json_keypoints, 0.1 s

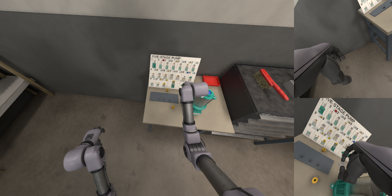R 572 -330 962, 0 0 -100, 95 -31 0, 6, tips 15 30 109, 22 59 110, 5 45 65, -12 42 58, -28 40 53. L 346 262 915, -1 5 -100, -100 2 1, 59, tips 15 -10 125, 24 -84 126, 5 -84 125, -14 -85 122, -36 -84 109. Base. Camera 225 -9 1574, 48 -7 -87, -14 -99 0
{"right": {"points": [571.0, -330.8, 1082.1, 559.0, -326.2, 962.1, 584.1, -334.5, 962.2], "thumb": [15.3, 30.3, 108.6], "index": [21.9, 58.6, 110.0], "middle": [5.0, 44.9, 64.6], "ring": [-11.6, 41.8, 57.6], "little": [-27.6, 39.5, 52.5]}, "left": {"points": [347.9, 255.6, 1034.5, 306.7, 263.0, 915.2, 386.1, 261.4, 914.1], "thumb": [15.2, -9.7, 124.7], "index": [23.9, -84.2, 125.8], "middle": [5.0, -84.1, 125.1], "ring": [-14.2, -84.8, 121.6], "little": [-35.9, -84.3, 109.4]}, "base": [0.0, 0.0, 0.000]}

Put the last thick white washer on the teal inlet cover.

{"right": {"points": [554.0, -361.8, 1123.4, 544.1, -357.8, 1003.5, 562.8, -364.8, 1003.4], "thumb": [16.1, 34.6, 107.1], "index": [21.9, 55.4, 107.5], "ring": [-11.5, 41.4, 57.9], "little": [-27.3, 39.2, 52.8]}, "left": {"points": [347.8, 255.3, 1034.4, 306.4, 262.8, 915.2, 386.1, 261.2, 914.1], "thumb": [15.3, -9.4, 124.7], "index": [23.6, -84.4, 125.8], "middle": [5.0, -84.2, 125.1], "ring": [-14.4, -84.6, 121.6], "little": [-35.5, -84.4, 109.4]}, "base": [0.0, 0.2, 0.000]}
